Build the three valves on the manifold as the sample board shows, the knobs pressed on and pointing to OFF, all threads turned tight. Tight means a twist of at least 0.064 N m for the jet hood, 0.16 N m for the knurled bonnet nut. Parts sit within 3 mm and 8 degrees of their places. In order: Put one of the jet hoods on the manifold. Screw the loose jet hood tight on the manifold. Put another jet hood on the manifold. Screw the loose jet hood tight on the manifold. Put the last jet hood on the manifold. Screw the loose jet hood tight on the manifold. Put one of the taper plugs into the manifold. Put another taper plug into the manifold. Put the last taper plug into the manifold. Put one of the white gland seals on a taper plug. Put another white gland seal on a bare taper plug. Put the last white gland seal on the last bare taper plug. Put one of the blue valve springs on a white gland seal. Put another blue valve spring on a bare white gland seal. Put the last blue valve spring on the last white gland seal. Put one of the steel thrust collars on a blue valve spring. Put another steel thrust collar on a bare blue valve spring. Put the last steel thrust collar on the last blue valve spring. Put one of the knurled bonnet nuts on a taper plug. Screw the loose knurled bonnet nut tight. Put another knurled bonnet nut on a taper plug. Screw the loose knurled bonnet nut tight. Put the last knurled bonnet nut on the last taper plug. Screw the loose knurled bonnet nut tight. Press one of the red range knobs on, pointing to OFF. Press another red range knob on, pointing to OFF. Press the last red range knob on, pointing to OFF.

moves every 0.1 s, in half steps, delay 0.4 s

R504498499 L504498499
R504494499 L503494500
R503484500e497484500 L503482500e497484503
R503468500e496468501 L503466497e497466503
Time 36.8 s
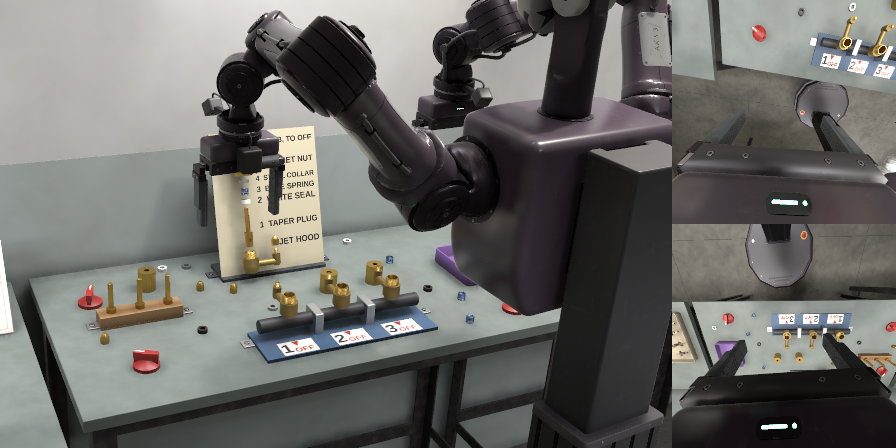C523 R558633627500600500414500449110e634547644 L473639576500600500586500551110e505561507

R503454497e497458500 L503454497e499456501
R503446497e500456494 L504446499e503454503
R503450500e500458497 L503450500e501456504
R504460499e497460500 L503458500e497460503
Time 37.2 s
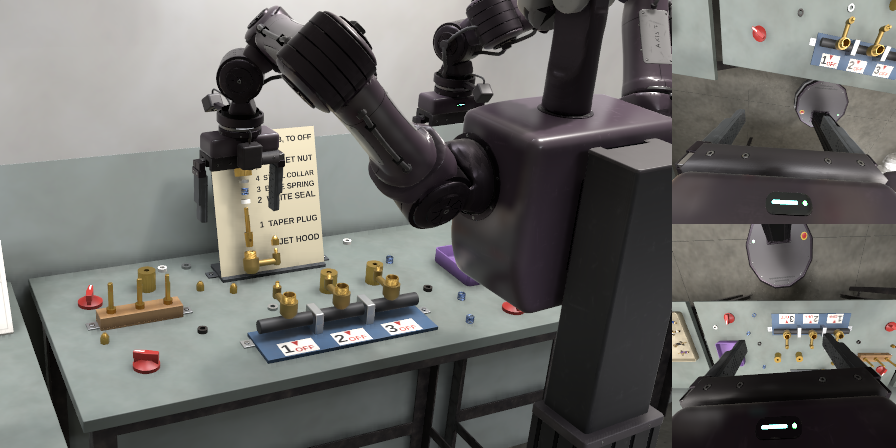C523 R558630627500600500414500449110e634546644 L473637576500600500586500551110e505560507

R503462500e497460500 L503460500e497460503
R503462500e497460500 L503462500e497460503
R504460499e499460501 L504460499e499460501
R504460499e499460501 L506458497e499460501
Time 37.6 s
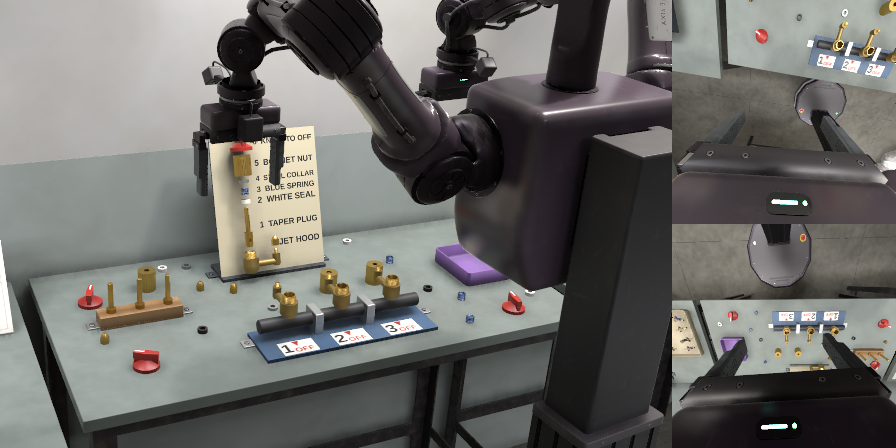C523 R558620627500600500414500449110e634536644 L474626576500600500586500551110e506550507

R504464499e494462503 L503462497e496462501
R504474499e493466507 L504474499e491466503
L503490500
hold
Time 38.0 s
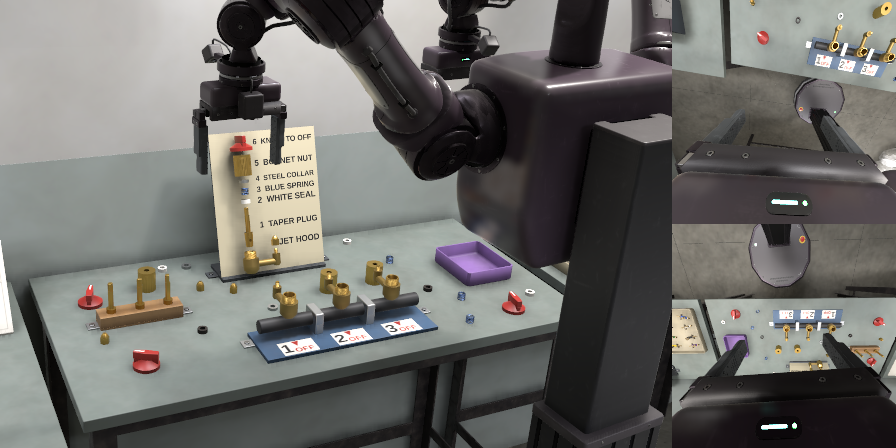C523 R558611627500600500414500449110e634527644 L473617576500600500586500551110e505541507

hold
hold
hold
B501501500
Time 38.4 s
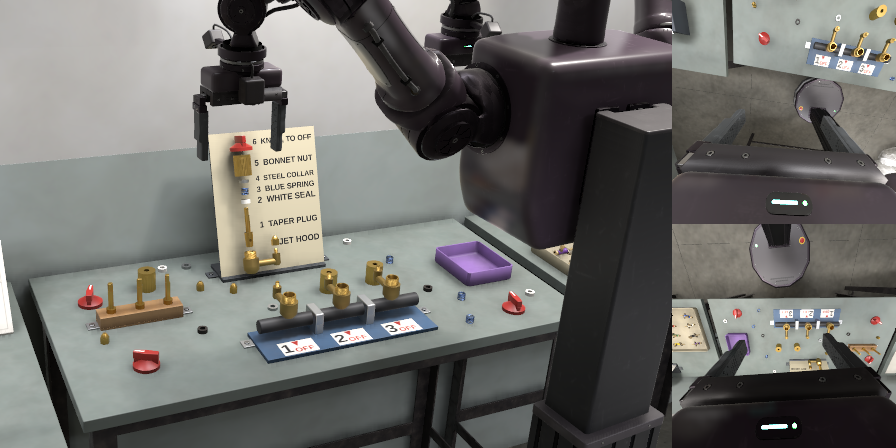C523 R558607627500600500414500449110e634521645 L474613576500600500586500551110e505535507

B506505498
B516514495
B526523493
B535530491
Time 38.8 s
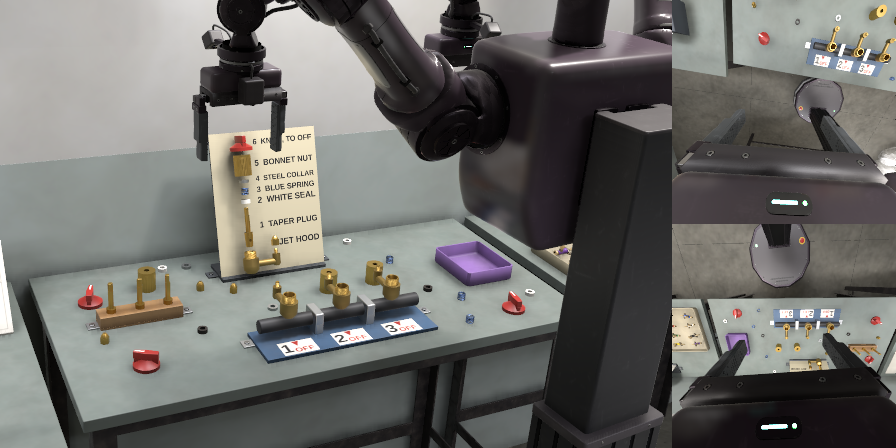C523 R558607627500600500414500449110e634521644 L474613576500600500586500551110e505535507

B541535489
B545539487
B546540487
B544538487
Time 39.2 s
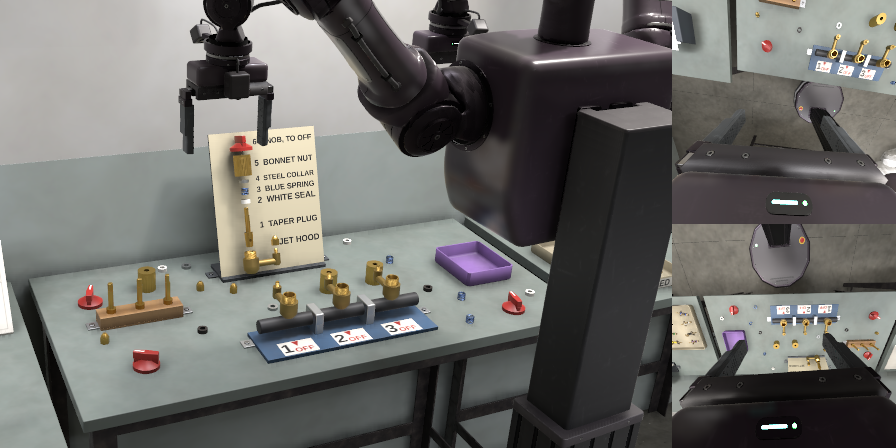C523 R548606632500600500413500451110e622521648 L462613582500600500587500549110e490535514

B540534489
B533528491
B524521493
B514512495
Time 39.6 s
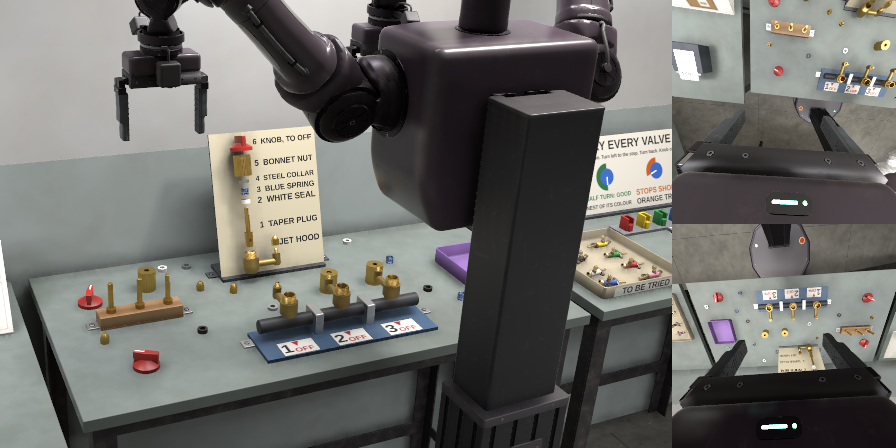C523 R526607642501600500411500454110e606521654 L438614595501600500589500546110e470535523

hold
hold
hold
hold
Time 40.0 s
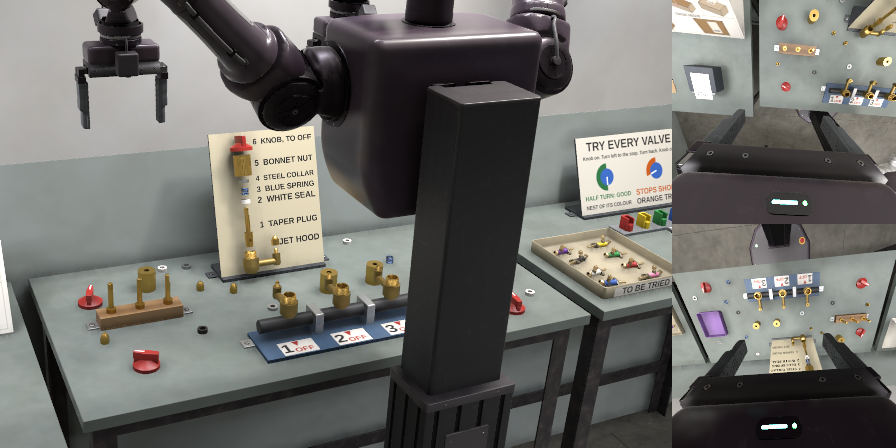C523 R511607650500600500410500456110e591521660 L423614605500600500590500544110e451535533

hold
hold
hold
hold
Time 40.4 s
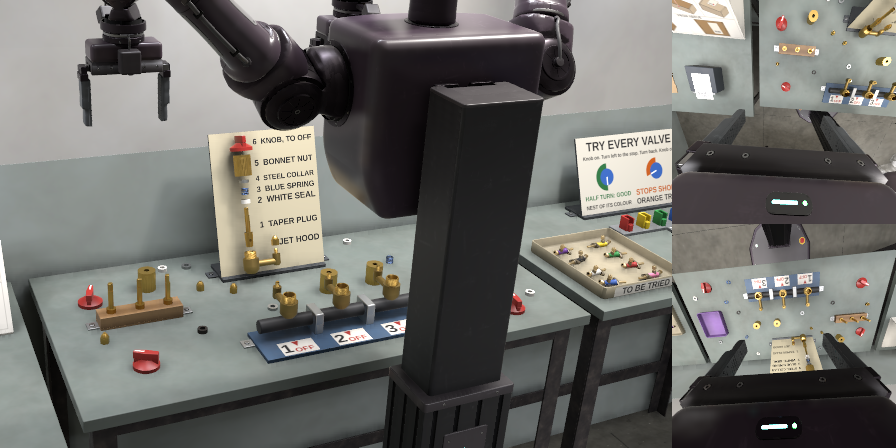C523 R514606649500600500410500456110e590521660 L425613605500600500590500544110e450535534

hold
hold
hold
R498500504499504501500 L500500500
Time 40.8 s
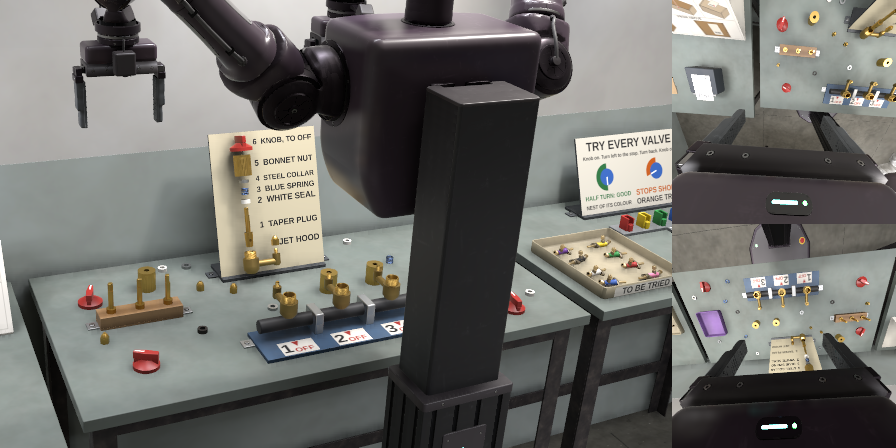C523 R511607650501600500410500456110e589521660 L423614606501600500590500544110e449535535

R493500513497512506500
R489500521494524511500
R489500529491536514500e519530543
R489502544488548517500e524542554
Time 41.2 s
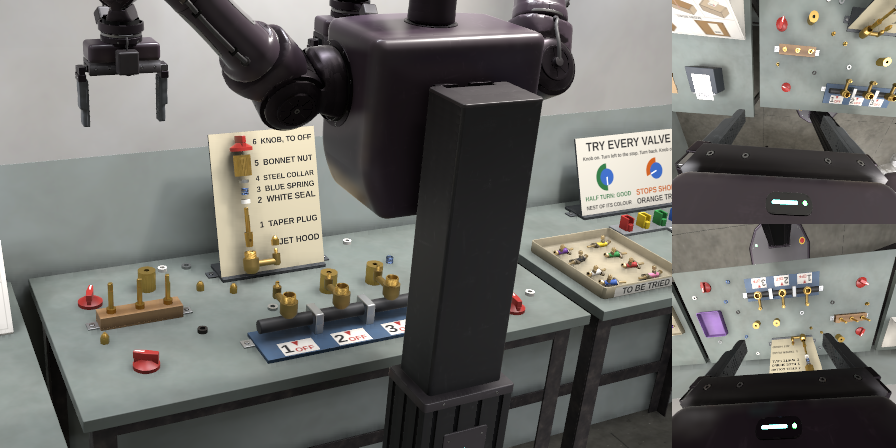C523 R512607650500600499410500457110e589521661 L424613605500600500590500544110e449535534

R488506560484560518500e532552560
R491514575480572519500e539562562
R497526588477584516500e548574562
R511540599474592513500e554584557
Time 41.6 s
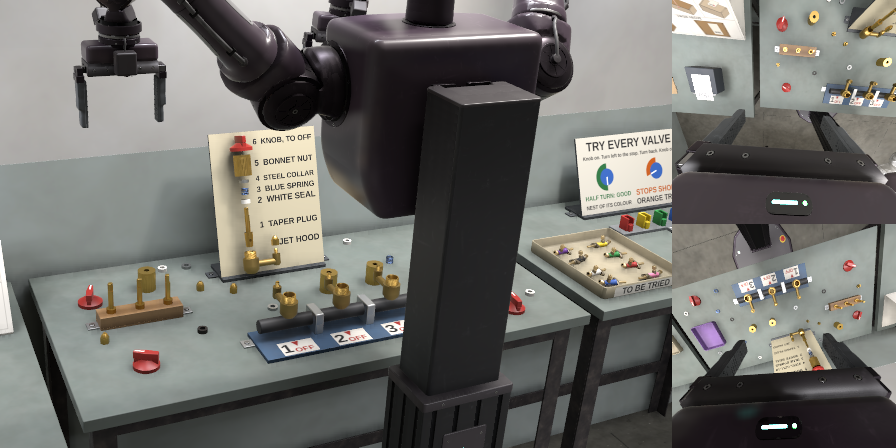C523 R509607655491599495403490478110e592525666 L423613605500600500590500544110e449535534

R529556610471600510500e562592549
R550574615470606506500e567598536
R574594617469612499500e571600523
R597610609469614493500e572598509
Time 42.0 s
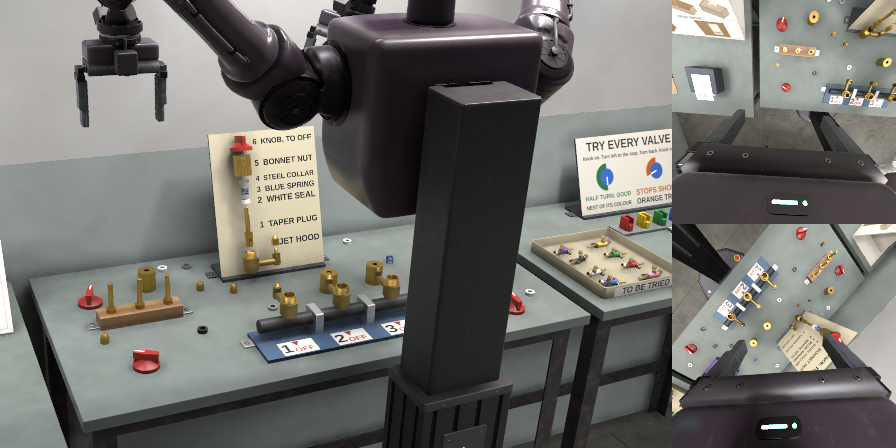C523 R507612673474596489410479537110e601538680 L423613605500600500590500544110e449535534

R619620594471612489500e574588494
R635626576474608484500e570584484
R651626555478604480500e567570472
R659620534481596477500e563560465
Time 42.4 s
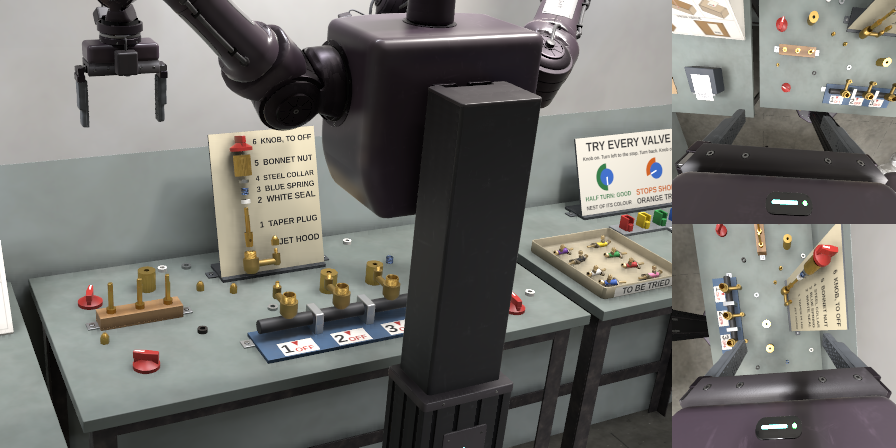C523 R519630699464593493468495595110e616560688 L424613605500600500590500544110e449535534

R657606515485586476500e555546462
R647592499489576474500e545534466
R630574490492564477500e536526466
R611556486495550480500
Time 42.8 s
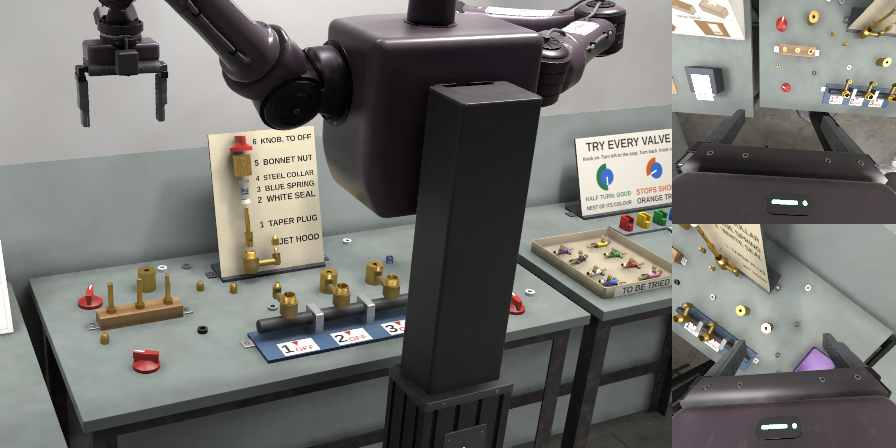C523 R550658714475597500548512587110e632578684 L424613605500600500590500544110e449535534

R584538484496538484500
R554522487498524489500
R526510492499510493500
hold
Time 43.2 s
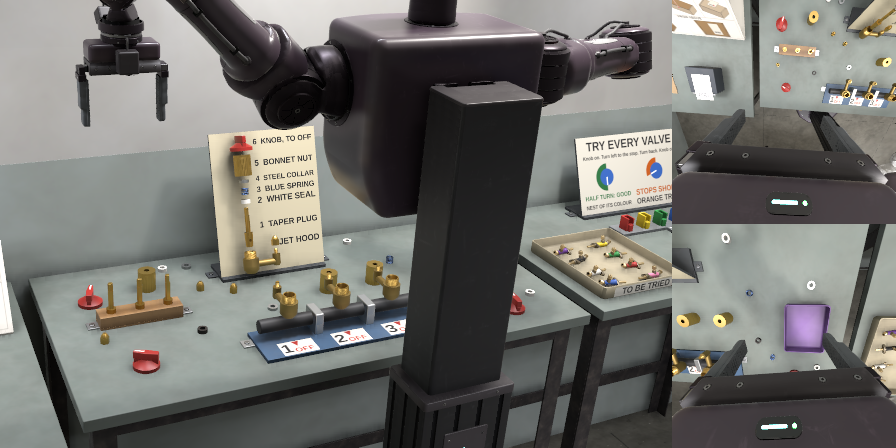C523 R581677714493600501587506548110e644586675 L424613605500600500590500544110e449535534

hold
hold
hold
hold
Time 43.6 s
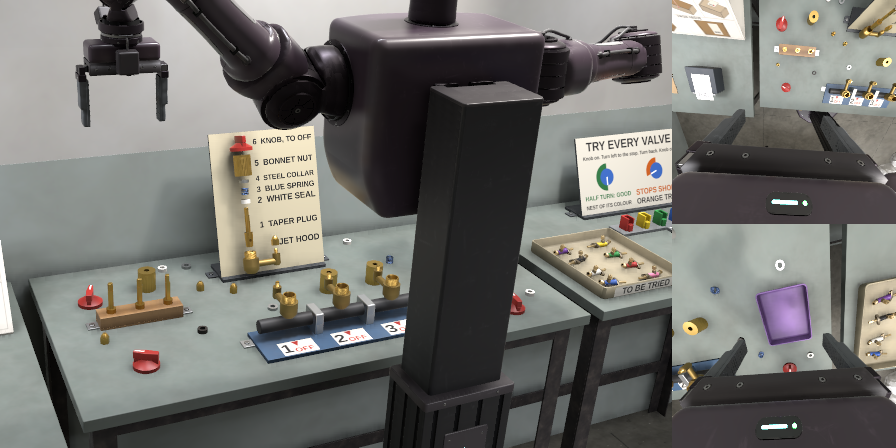C523 R592682712500600500594500534110e647588671 L424613605500600500590500544110e449535534

hold
R500496497
hold
R500498497
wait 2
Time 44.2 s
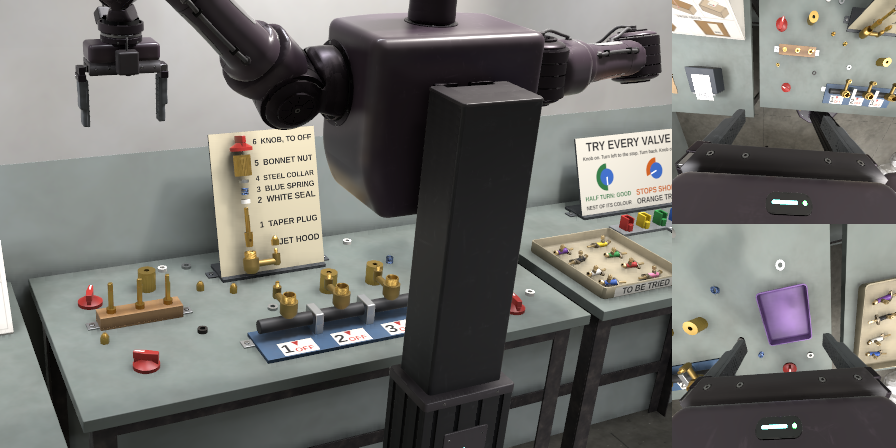C523 R591682712500600500594500534110e647588672 L424613605500600500590500544110e449535534

L500500497
L497504497501498499500
L494510497503496497500
L492518497507494496500e482526490
L489528497510492493500e475540482
L487538498512488492500e469548482
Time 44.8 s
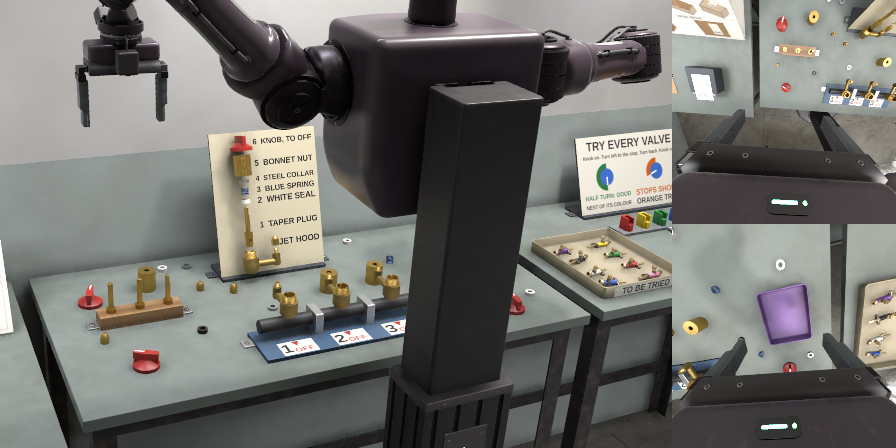C523 R591682712500600500594500534110e647587672 L424613605500600500590500544110e449535534

L487548501510488490500e464554485
L493558507510488488500e458564487
L498568516510488488500e455574493
L505576523509490486500e453582500
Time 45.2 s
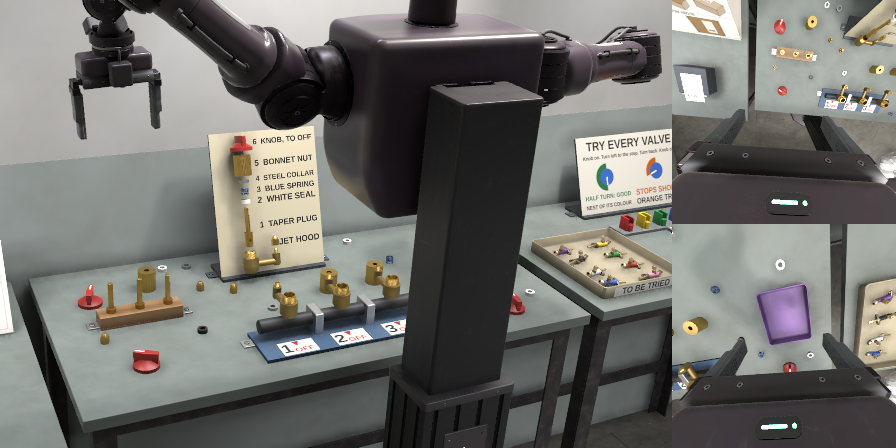C523 R591682712500600500594500534110e647588671 L422618605504600506587493549110e446540531

L516582529506494486500e452586510
L529586539505498487500e450590523
L538588546503502489500e451590535
L549586552500506492500e453586552
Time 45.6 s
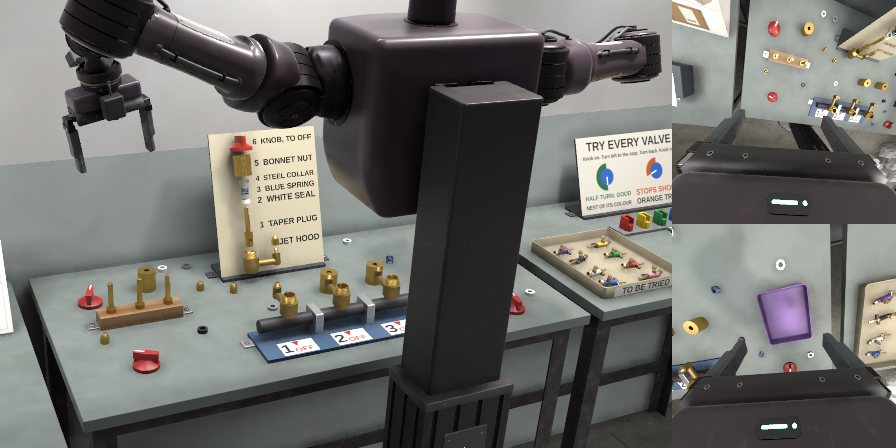C523 R591682712500600500594500534110e647587672 L420632608513598514581481555110e437554528

L555580555497508494500e456576564
L559574554496512498500e462568574
Re498500504 L561566553494516503500e466558581
L559560548496520507500e472546587
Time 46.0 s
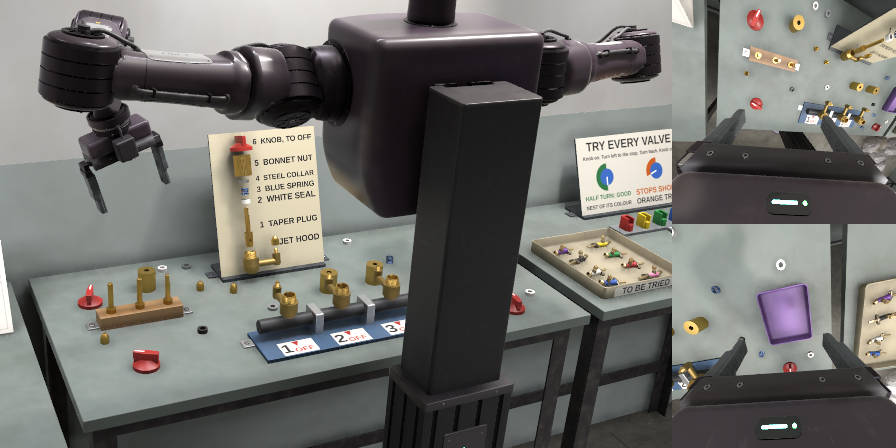C523 R591681712500600500594500534110e647587672 L427652618523596517578472555110e427573533

L552550544495520513500e479532589
L544542535494520514500e485520589
L536536529494520517500e490512586
L525530526495520518500e495506579
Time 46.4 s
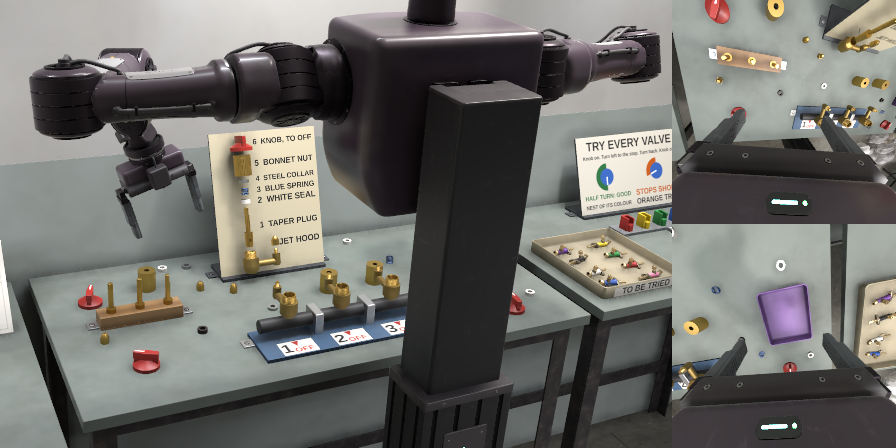C523 R591681712500600500594500534110e647588671 L439668630525596511584473548110e418588548

L516524520497518517500e498496568
L509518516498514516500e501490559
L505512511500512514500e503494547
L501508507500510511500e503496535
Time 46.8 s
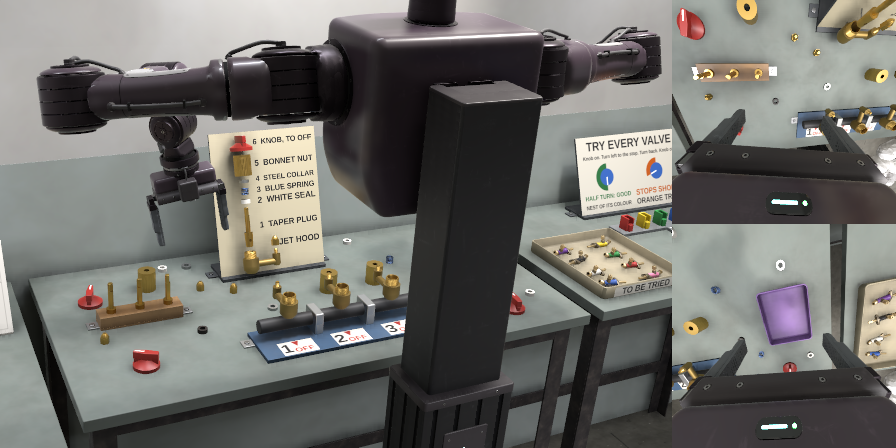C523 R591682712500600500594500534110e647588671 L448678639514599503593486535110e415593567

L500504503500506508500e503496527
L501500501
hold
L500500497500500500500
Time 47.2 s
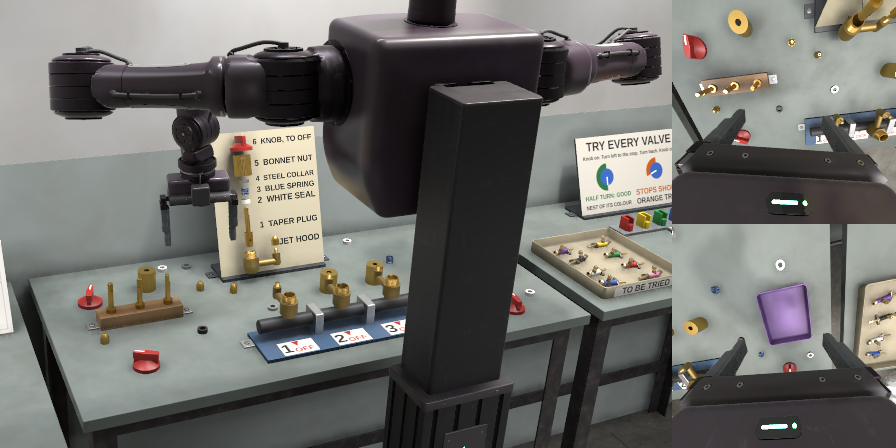C523 R591682712500600500594500534110e647588671 L450681642503600500597497524110e415592579

hold
hold
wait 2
L499498496
hold
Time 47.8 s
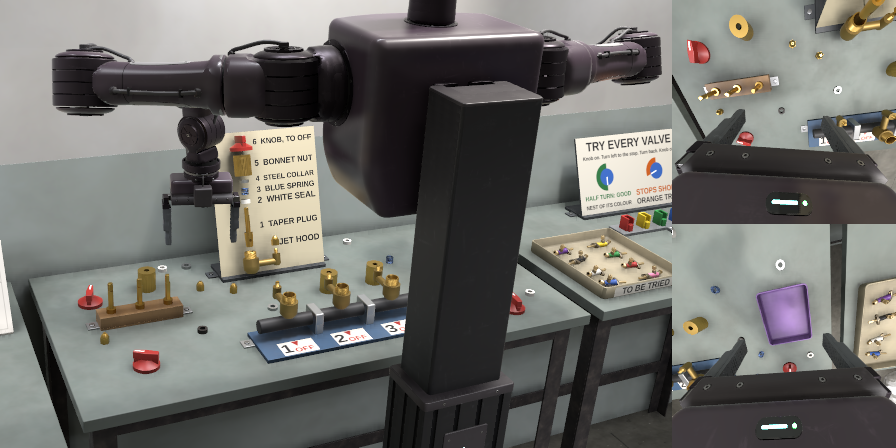C523 R591682712500600500594500534110e647588671 L450682643500600500597500523110e415591582

L500498497
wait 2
L503496503503516500460e501486510
L505496509504532502460
L507504516506536503460
L512512522506536500500
L513520526506536500500
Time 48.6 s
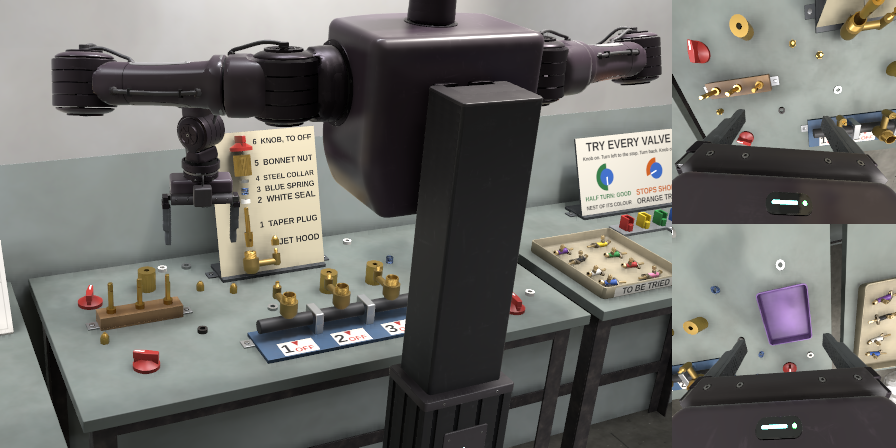C523 R591682712500600500594500534110e647588671 L450682643500600500597500523110e415591582

L515526527506536500460e505504528
L516530529506536497460
L516532532506536497462
L516536532504536499500
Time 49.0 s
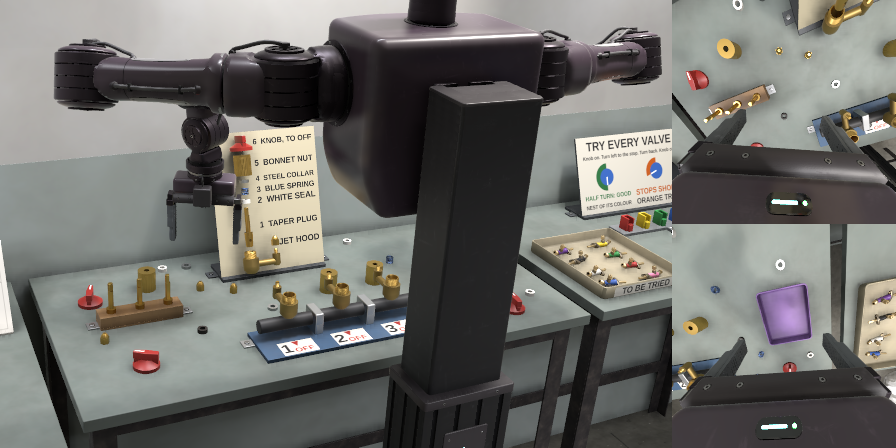C523 R591682712500600500594500534110e647588671 L452683647500600503600500497100e415590585

L517536533504536499500
L517534533506536497500
L518534530506536497500
L518536530506536497500
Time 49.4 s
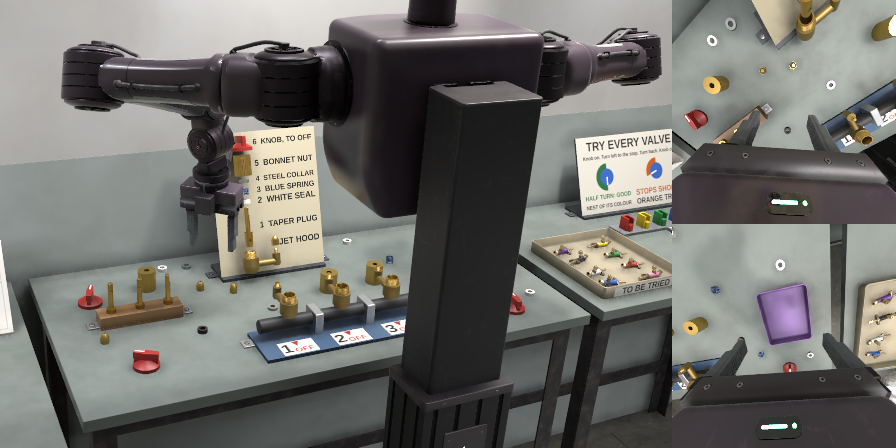C523 R591682712500600500594500534110e647588671 L455689654502600507595500470060e417592591

L516536529506536497500
L515530524504536496500
L515526522504536496500
L511522517504536496500
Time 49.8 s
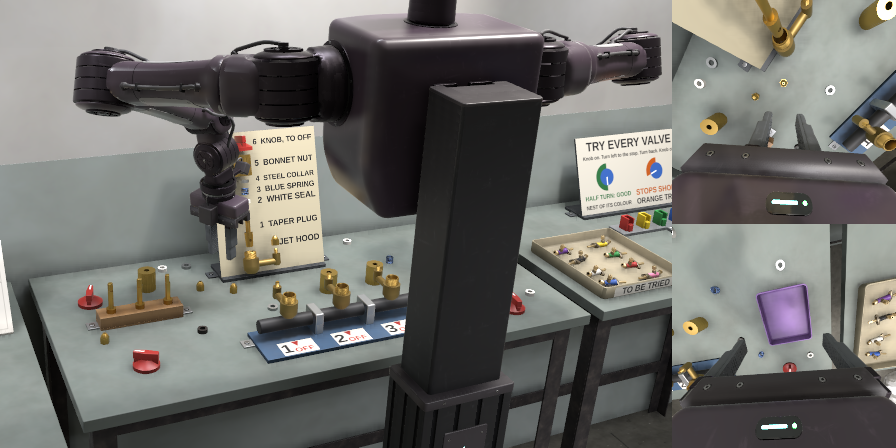C523 R591682712500600500594500534110e647588671 L459697661506599509583500444033e420596598

L510518513504536496500
L507514510504536496500
L505510506503534494500
L503504500502520496500
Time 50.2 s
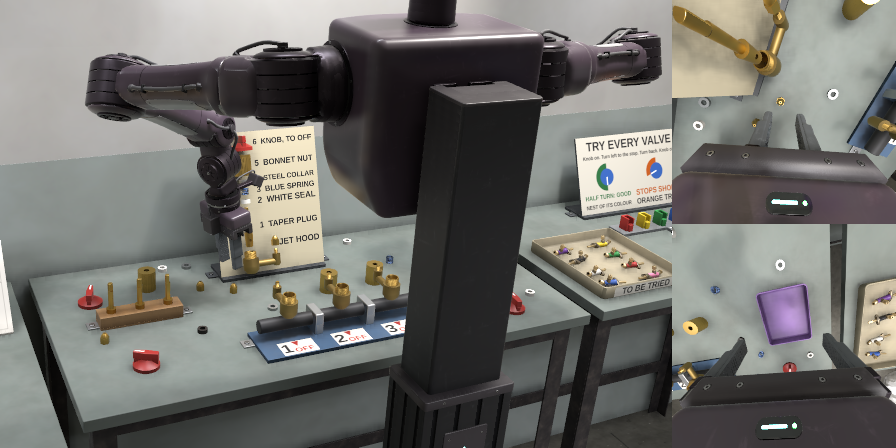C523 R591682712500600500594500534110e647588671 L462705668512599510565500424033e423599604

hold
hold
L499516499504490493500
L499534499508482485500
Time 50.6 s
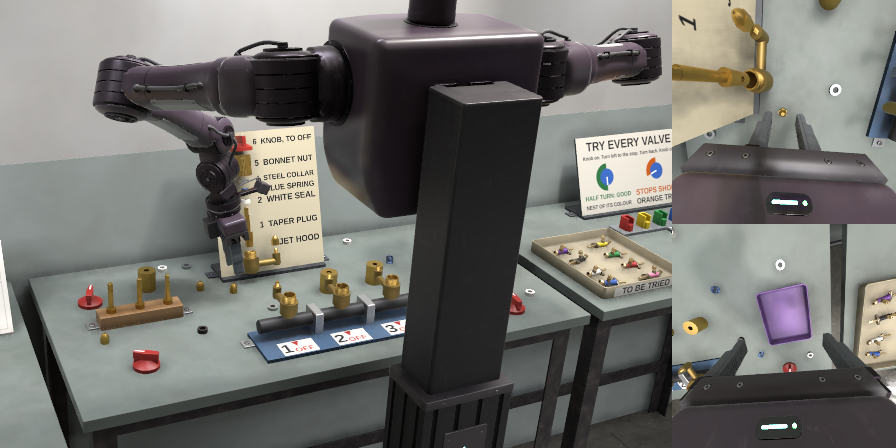C523 R591682712500600500594500534110e647588671 L464708670518598508541500409033e425600608

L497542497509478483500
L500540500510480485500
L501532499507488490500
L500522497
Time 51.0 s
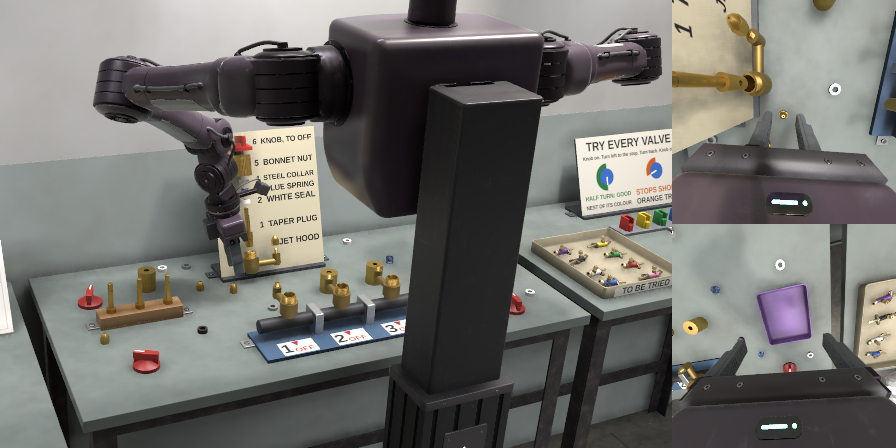C523 R591682712500600500594500534110e647588671 L464710671520597510541500409033e424601607

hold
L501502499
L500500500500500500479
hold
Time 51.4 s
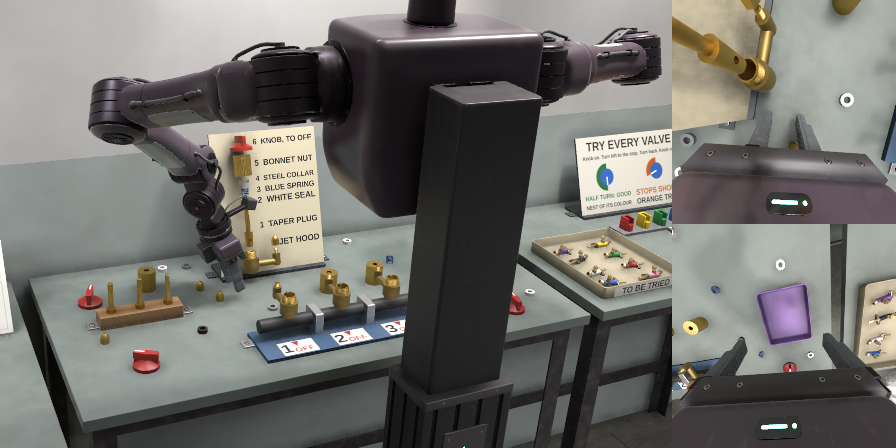C523 R591682712500600500594500534110e647588671 L464719671528594518553500415033e424608601

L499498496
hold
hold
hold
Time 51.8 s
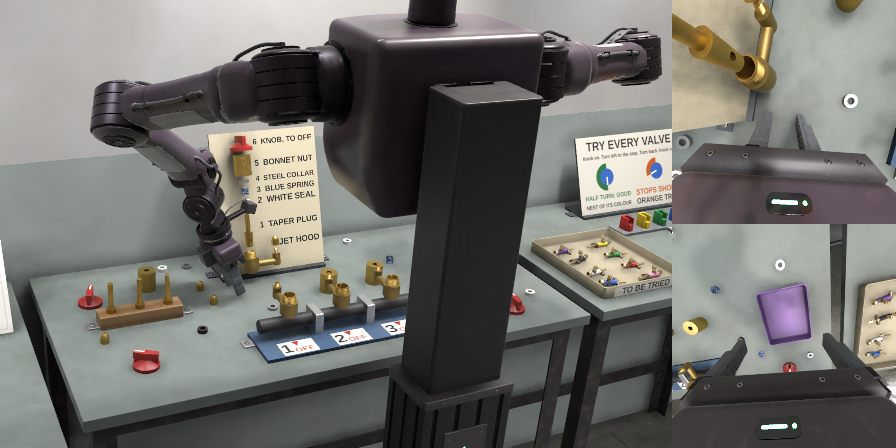C523 R591682712500600500594500534110e647588671 L464720671529594519553501415033e424609602

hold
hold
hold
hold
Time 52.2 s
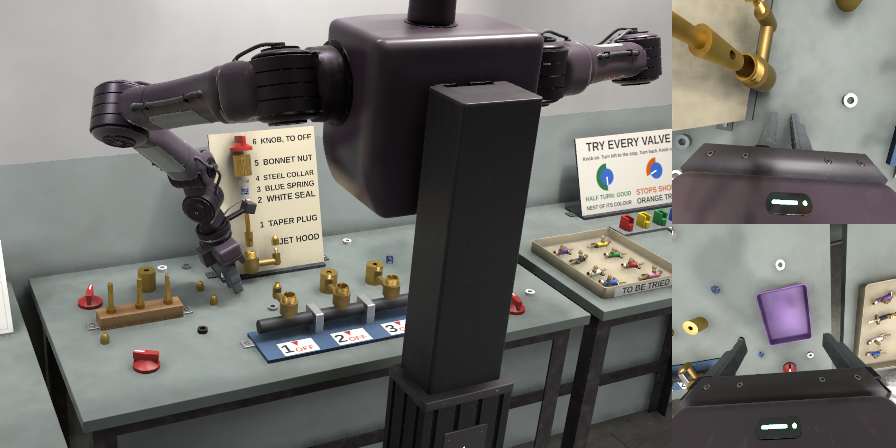C523 R591682712500600500594500534110e647588671 L464720671529594519553501415012e424609602

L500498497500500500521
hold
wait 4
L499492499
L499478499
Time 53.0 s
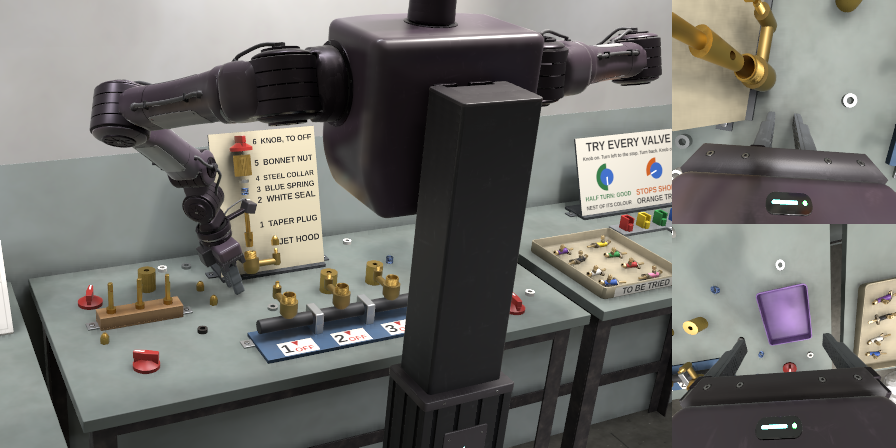C523 R591682712500600500594500534110e647588671 L464720671528594518553500415032e424608602

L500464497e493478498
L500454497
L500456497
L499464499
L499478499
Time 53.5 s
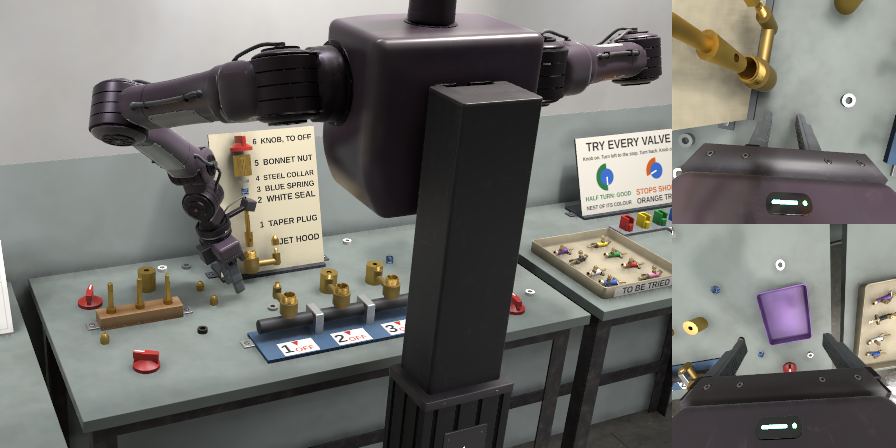C523 R591682712500600500594500534110e647588671 L464718671529594518553500415033e424608601

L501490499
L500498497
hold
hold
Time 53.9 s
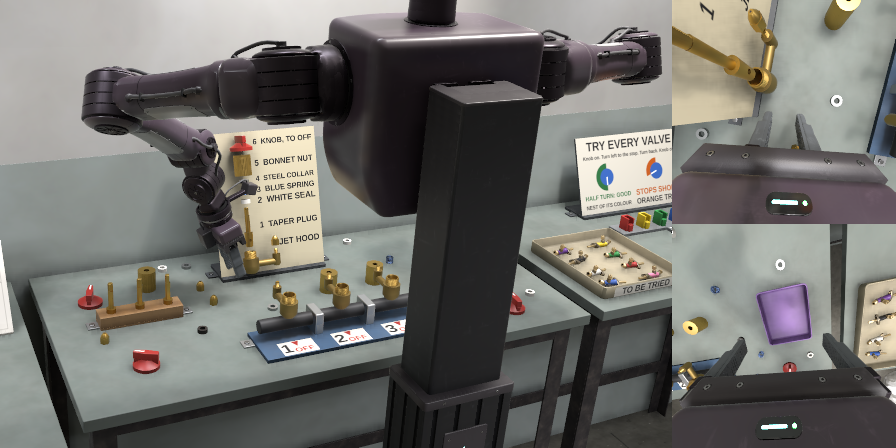C523 R591682712500600500594500534110e647588671 L464709671528594519553501415033e421603599

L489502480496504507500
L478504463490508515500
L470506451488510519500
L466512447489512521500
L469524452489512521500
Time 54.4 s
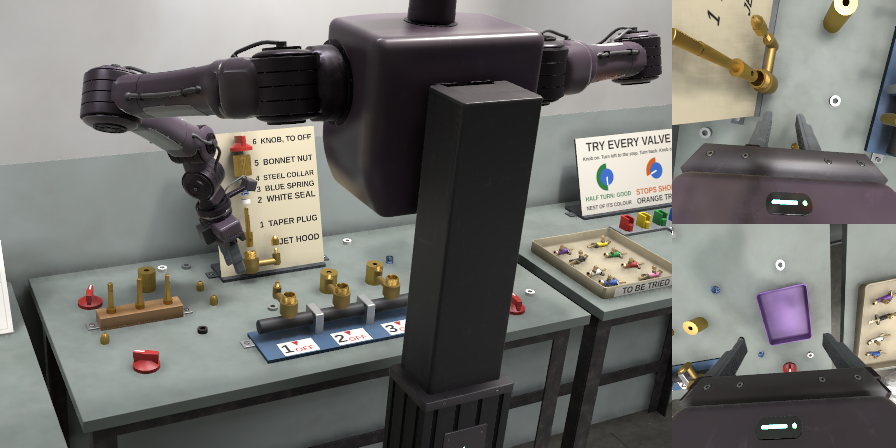C523 R591682712500600500594500534110e647588671 L464708671528594518553500415033e421602599

L476534462489512521500e511502526
L485538478489512521500
L492538491491510520500
L497530497495506513500
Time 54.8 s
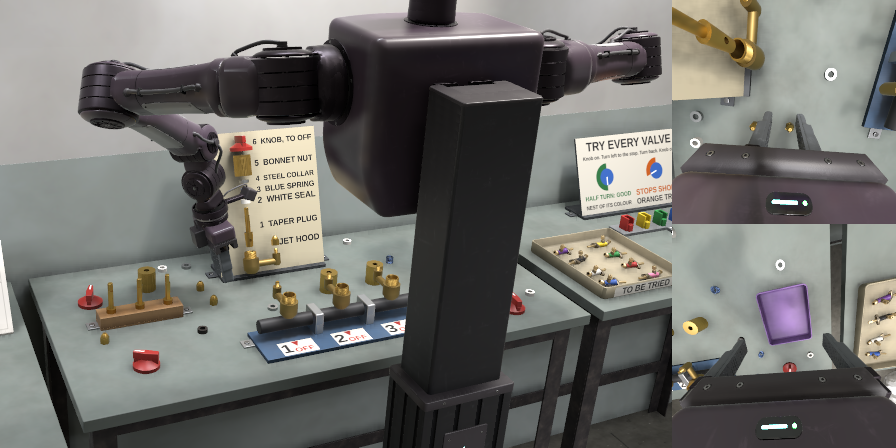C523 R591682712500600500594500534110e647588671 L458710662517598509547500412033e421600598

L499520496
L499510496
hold
hold
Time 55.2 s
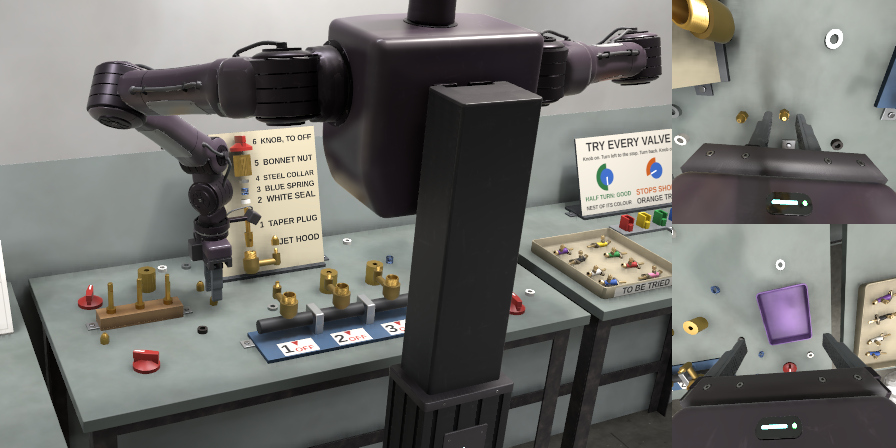C523 R591682712500600500594500534110e647588671 L455718657502600501539500408033e424602605

L501498499500500500479
hold
hold
hold
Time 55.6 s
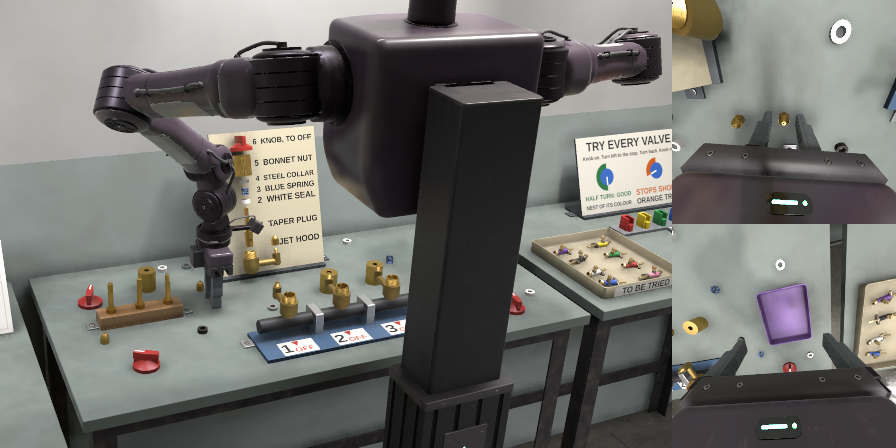C523 R591682712500600500594500534110e647588671 L454721656500600500538500408033e425604607

hold
hold
hold
L499500499500500500496
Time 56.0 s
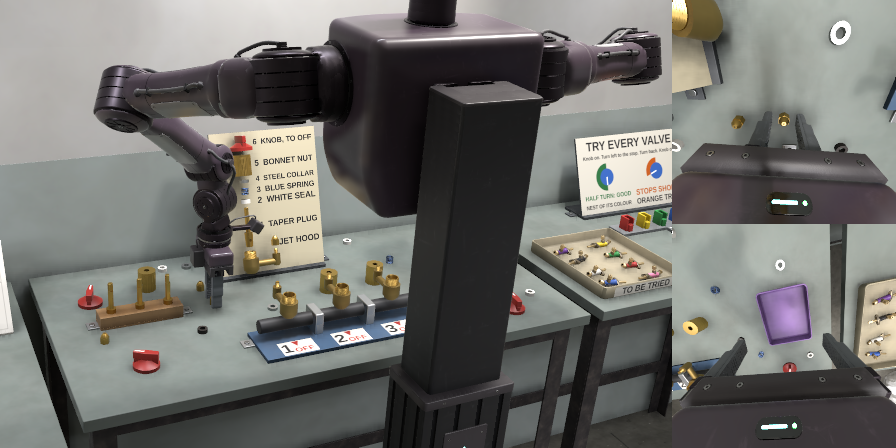C523 R591682712500600500594500534110e647588671 L455721656500600500538500408029e425604607

hold
hold
hold
L506478497501484499500
L516456499501470499500
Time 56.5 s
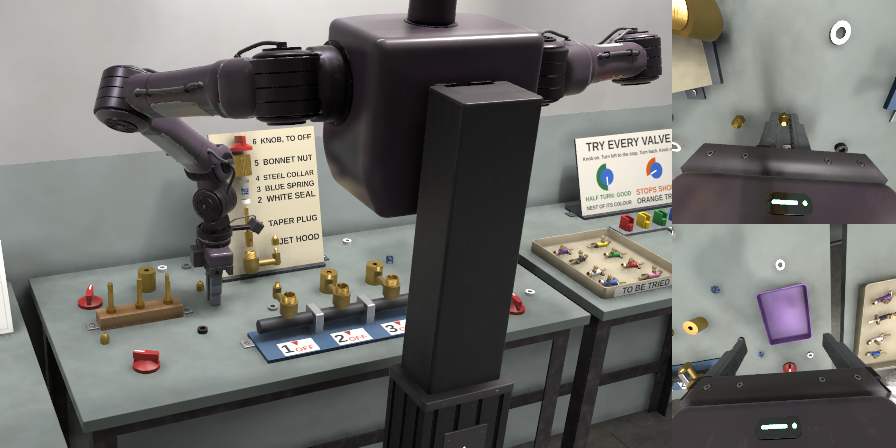C523 R591682712500600500594500534110e647588671 L455721657500600500538500408016e425604607

L537442501500466500500
L564438503500464500500
L583444507500464500500e519490537
L596454508499464501500e528498550
L602464509500464500500e537510553
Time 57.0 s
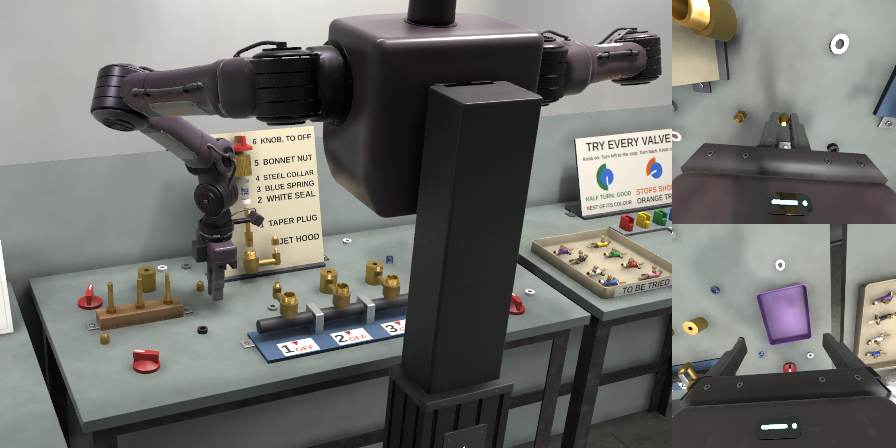C523 R591682712500600500594500534110e647588671 L456716657500600501548500413016e424603605

L603472507499464499500
L603476507499464499500
L604480509500464500500e562506565
L606484507500464500500e571484573
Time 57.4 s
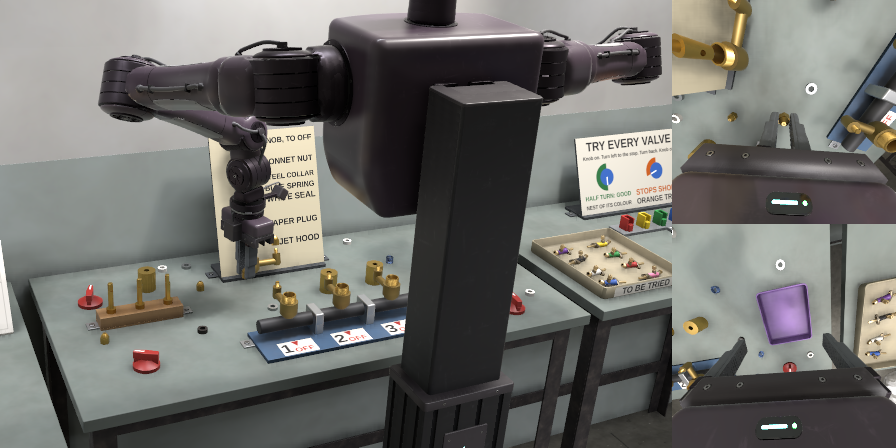C523 R591682712500600500594500534110e647588671 L473704659500600500570501429016e427601612

L606486507500466500500e580482570
L606490507501466499500e586488562
L604492509501464499500e583494551
L596492508501464499500e585506541
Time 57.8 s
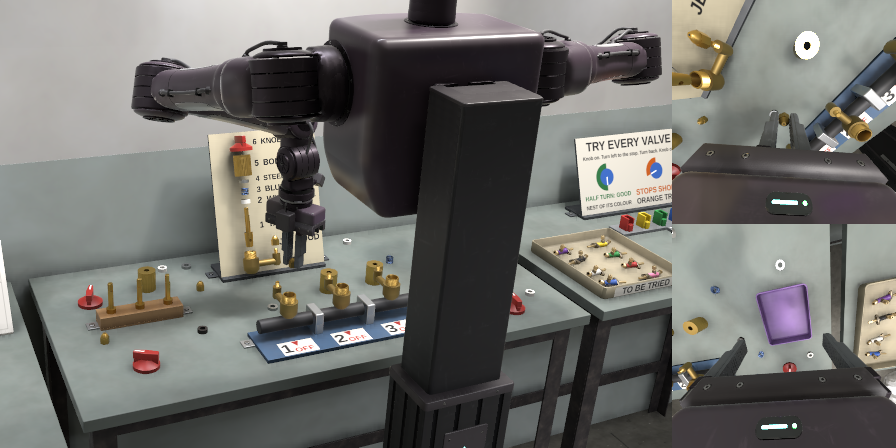C523 R591682712500600500594500534110e647588671 L496699661500600500587500450016e438604624

L588494505500464500500e580516529
L569496503500464500500e563518517
L548496501501466499500e542512510
L521498499501480499500e520508503
